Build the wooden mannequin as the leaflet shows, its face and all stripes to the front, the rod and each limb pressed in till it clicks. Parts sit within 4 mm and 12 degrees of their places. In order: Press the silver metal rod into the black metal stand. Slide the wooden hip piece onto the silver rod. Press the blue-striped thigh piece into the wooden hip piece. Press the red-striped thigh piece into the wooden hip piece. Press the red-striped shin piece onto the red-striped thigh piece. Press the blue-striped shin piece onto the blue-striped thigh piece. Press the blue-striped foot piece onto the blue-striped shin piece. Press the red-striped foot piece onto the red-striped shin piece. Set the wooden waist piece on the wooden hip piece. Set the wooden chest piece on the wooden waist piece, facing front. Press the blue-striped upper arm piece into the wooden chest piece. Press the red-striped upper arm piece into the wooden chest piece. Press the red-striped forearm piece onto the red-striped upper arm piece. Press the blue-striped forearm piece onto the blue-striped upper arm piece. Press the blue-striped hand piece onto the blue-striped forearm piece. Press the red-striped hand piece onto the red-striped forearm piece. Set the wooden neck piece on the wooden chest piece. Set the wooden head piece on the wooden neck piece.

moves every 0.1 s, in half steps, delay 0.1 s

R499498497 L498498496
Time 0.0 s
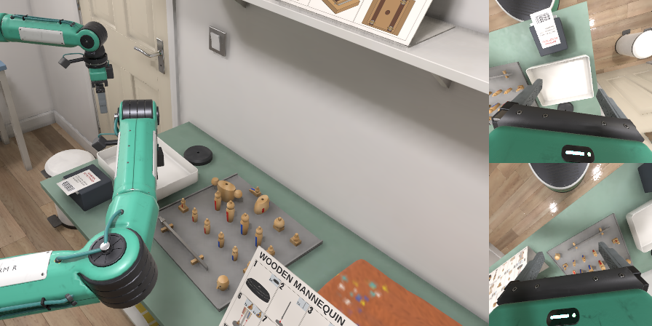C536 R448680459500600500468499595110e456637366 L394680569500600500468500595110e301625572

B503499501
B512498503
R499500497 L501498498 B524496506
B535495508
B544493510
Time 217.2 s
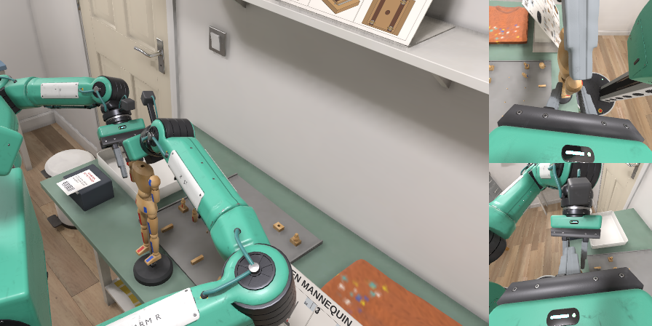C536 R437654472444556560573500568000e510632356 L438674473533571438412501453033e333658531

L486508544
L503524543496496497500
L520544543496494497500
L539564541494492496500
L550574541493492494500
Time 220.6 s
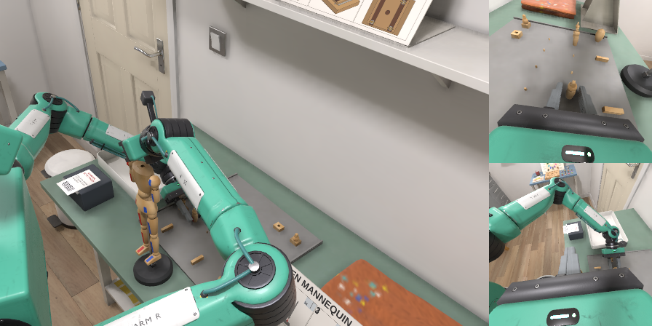C536 R437654472444556560573500568000e510632355 L474745510556550434423501436033e361673537

L498498496500500500467
hold
hold
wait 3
L499478498
L497458499e492480502
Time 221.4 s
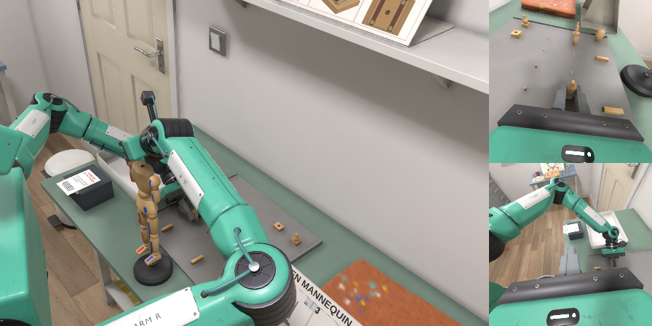C536 R437654472444556560573500568000e510632355 L474745510556550434423501436017e361672537

L491438495
L482428491
L465420481500498500500
L450416473
L436418468
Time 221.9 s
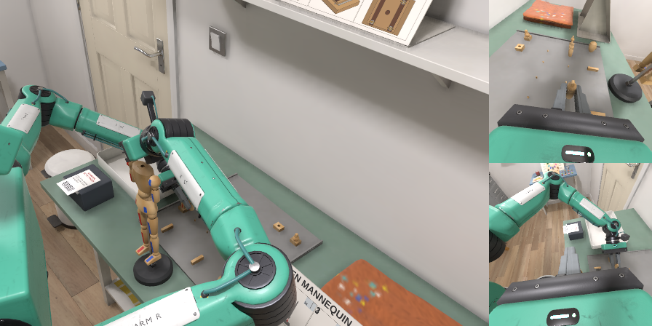C536 R437654472443556560573500568000e510632355 L470730508556550434424501435017e353666537

L430422464502500499500
L428426461
L428430461500498500500
L428432459
L426434455e418492461
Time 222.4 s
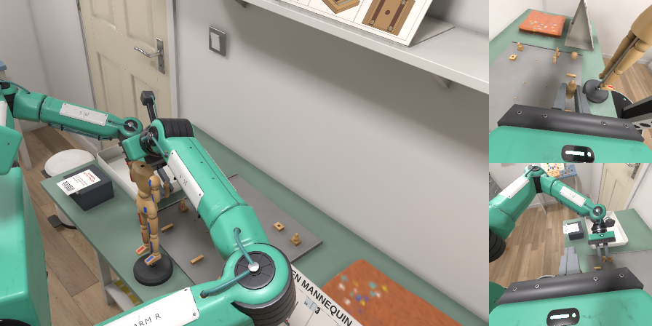C536 R437654472443556560573500568000e510632355 L452711499558551436425502434017e330660530

L427434453499500498500
L432434450
L441440446500500500500
L457448445
L481462445500500500500
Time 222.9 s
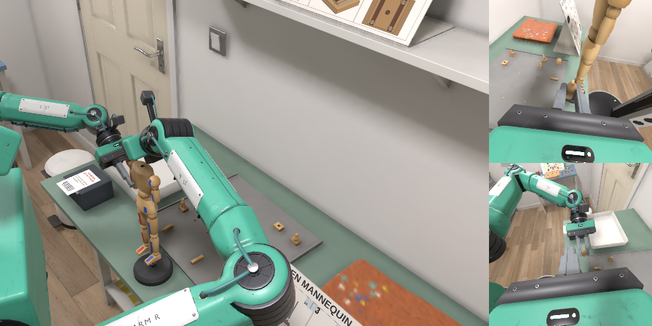C536 R437654472444556560573500568000e510633355 L433693486559551437426502433017e307657516

L500476449
L515488457
L520494466
L515496480
hold
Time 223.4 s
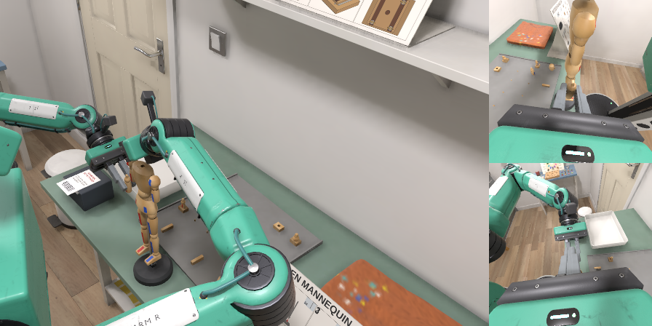C536 R437654472444556560573500568000e510633356 L434689476559551437426502433017e310656518

hold
hold
hold
hold
hold
R501504497500502500500 L510498484
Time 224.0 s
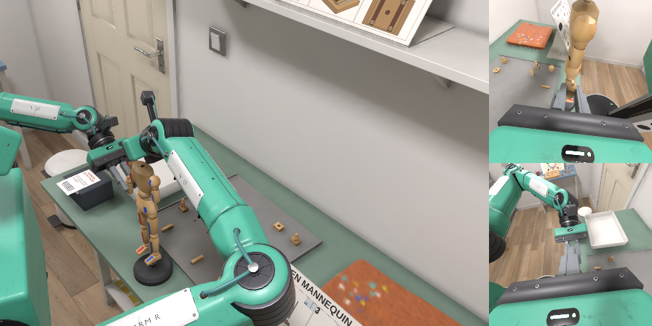C536 R437654472444556560573500568000e510632356 L435689475559550437426502433017e310656518

R501510497499504498500 L521498470497500499500
R501512497499504498500 L526500466
R499508498 L520498473497500499500
R499504498500502500500 L510498484
L503498492
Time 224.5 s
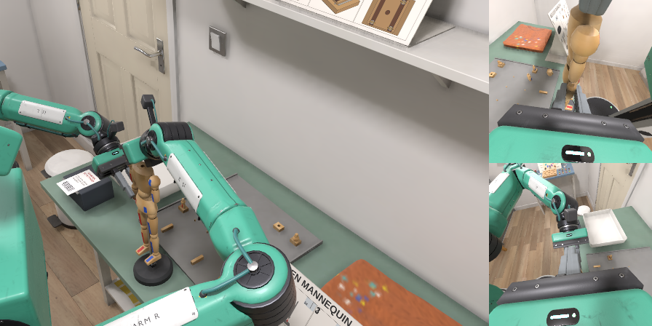C536 R437657472445557561574500567000e509632355 L440689469559549436426501433017e316657523

hold
R498498496
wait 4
L497494499501500502500
R499500498499500503500 L497492499502500504500
R499502498 L496490500
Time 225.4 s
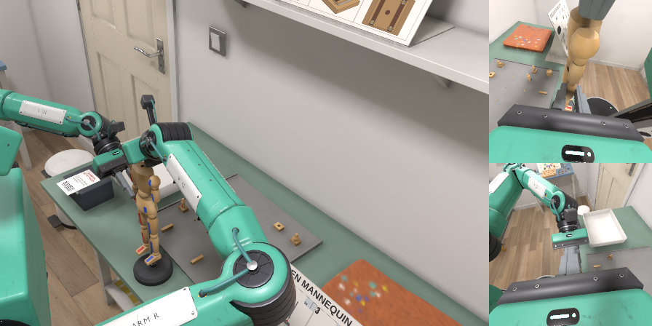C536 R437657472445557561575501566000e509632355 L440688469559550436426501433017e317657523

R499502498500500500500 L496490500
R498504496 L497488499
R498506496 L500490496
hold
L499496498
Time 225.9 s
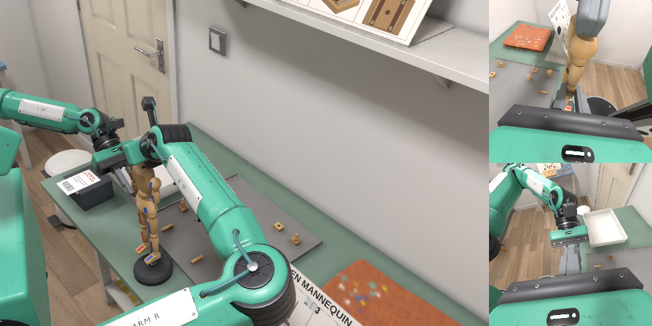C536 R437658472445557561575501566000e510632355 L440686469558551436426500433017e317657523

hold
hold
R498500496 L499502498
R498496496 L499506498
R498492496 L498510496
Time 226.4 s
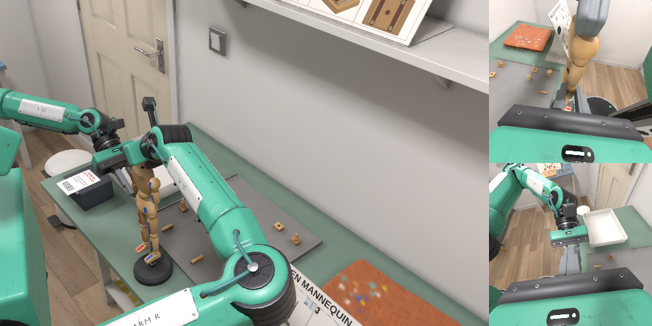C536 R437658472445557561575501566000e510632355 L440687469558550436426500433017e317657523

R498490496 L500510496
hold
hold
L498498496
hold
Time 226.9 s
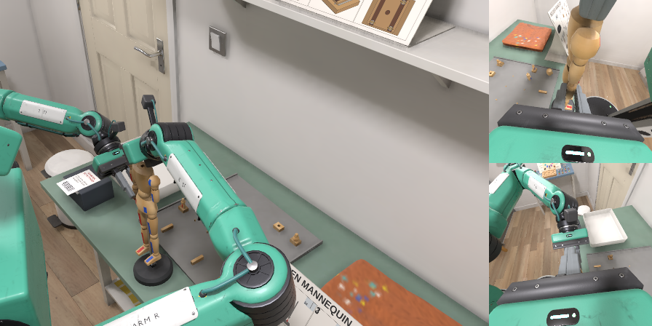C536 R437657472445557561575501566000e509632355 L440689469558550436426500433017e317657523

hold
hold
hold
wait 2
R498498496500502500500 L500496496499502498500
R499500498 L500492496498504496500
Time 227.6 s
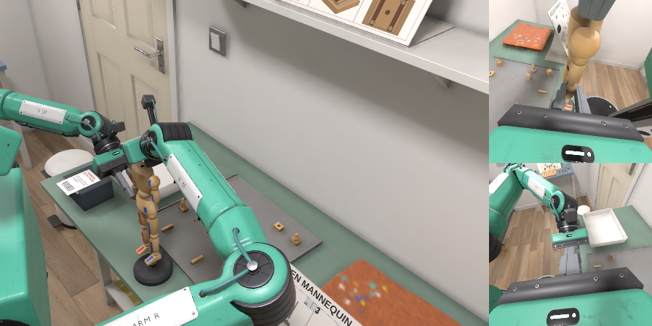C536 R437657472445557561575501566000e509632355 L440689469558550436426500433017e317657523

L499490498
R499502498 L498490501
R498504496 L497490499
R498508496 L498490496
L500492496
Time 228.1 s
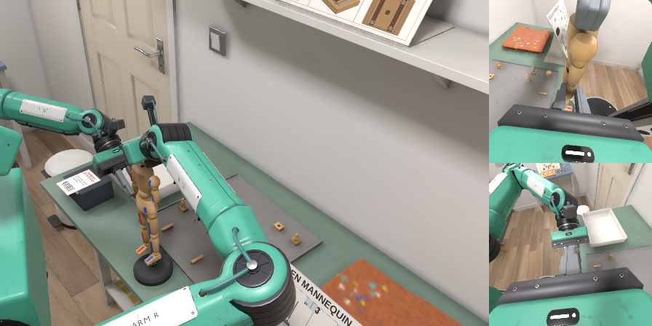C536 R437658473446557562575501566000e509632355 L440687469558549435425501434017e317657523

hold
hold
hold
R498500496 L498494496
L499490498
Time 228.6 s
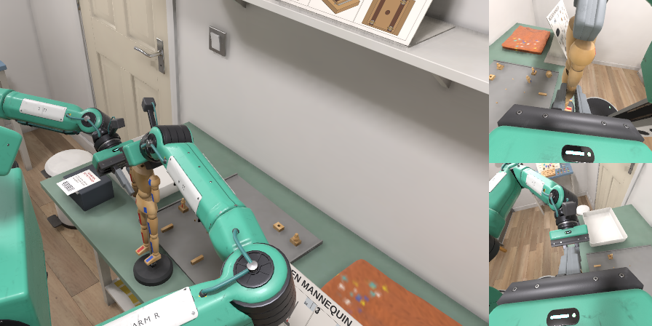C536 R437659473446557562575501566000e510632355 L440686469558549435425501434017e317657523

R500502496 L499490498
R498506496 L501490497
R498508496 L500490496
hold
hold
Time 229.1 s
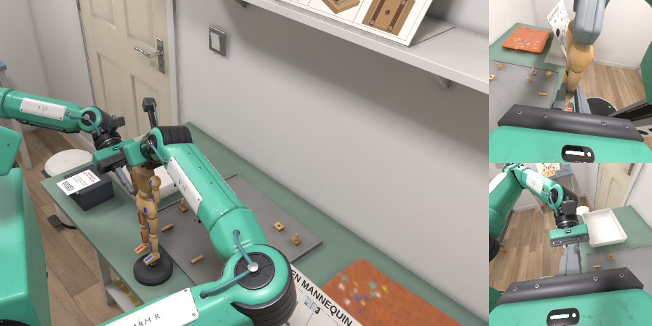C536 R438658473446556562576501566000e510632355 L440685469558549435425501434017e318657524

hold
R496510497 L497490499
R496512497
R496514497 L499490498
hold
R497512495
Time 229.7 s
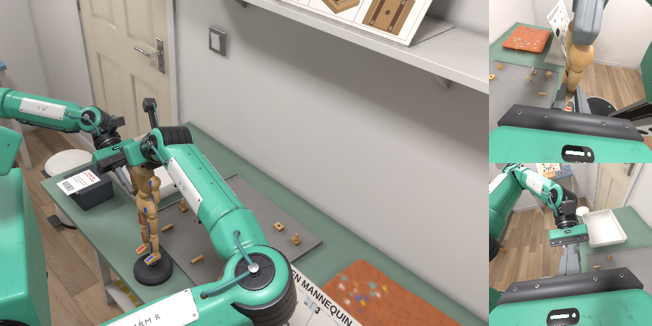C536 R437658473445556562576500566000e510633355 L440685469558549435425501434017e318657524

hold
hold
R499514494 L498494501
R499516494 L498492501
R499516494496500497500
